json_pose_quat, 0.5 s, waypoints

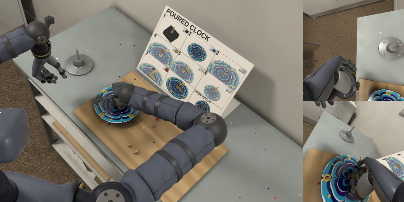R 581 -181 42, 4 1 -100, 95 30 4, 8, tips 17 31 106, 19 62 108, 6 45 63, -10 43 55, -22 42 51. L 598 37 147, -5 -57 -82, -7 -81 58, 32, tips 15 -23 124, 24 -70 125, 6 -70 125, -10 -41 66, -22 -39 60. Base. Camera -191 -281 1112, 60 -2 -80, 5 -100 6
{"right": {"position": [0.581, -0.181, 0.042], "rotation": [0.011, 0.591, 0.806, 0.015], "gripper": 0.008, "thumb": [0.017, 0.031, 0.106], "index": [0.019, 0.062, 0.108], "middle": [0.006, 0.045, 0.063], "ring": [-0.010, 0.043, 0.055], "little": [-0.022, 0.042, 0.051]}, "left": {"position": [0.598, 0.037, 0.147], "rotation": [0.302, 0.952, -0.039, -0.014], "gripper": 0.032, "thumb": [0.015, -0.023, 0.124], "index": [0.024, -0.070, 0.125], "middle": [0.006, -0.070, 0.125], "ring": [-0.010, -0.041, 0.066], "little": [-0.022, -0.039, 0.060]}, "base": [0.000, 0.000, 0.000]}

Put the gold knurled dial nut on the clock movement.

{"right": {"position": [0.579, -0.182, 0.041], "rotation": [0.015, 0.903, 0.429, 0.007], "gripper": 0.000, "thumb": [0.018, 0.034, 0.105], "index": [0.020, 0.054, 0.104], "middle": [0.006, 0.045, 0.062], "ring": [-0.011, 0.044, 0.055]}, "left": {"position": [0.599, 0.037, 0.147], "thumb": [0.014, -0.023, 0.124], "ring": [-0.010, -0.041, 0.065], "little": [-0.021, -0.039, 0.059]}}
